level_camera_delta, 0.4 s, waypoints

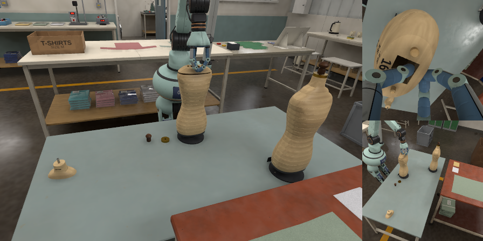R 82 266 923, 5 99 -15, 31 -16 -94, 10, tips 0 -22 146, 5 6 144, -5 6 144. Base. Camera 635, 2 49 87, 100 -3 0

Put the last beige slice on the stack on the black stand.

R500506499500499500495t500513493i488490490m512490490
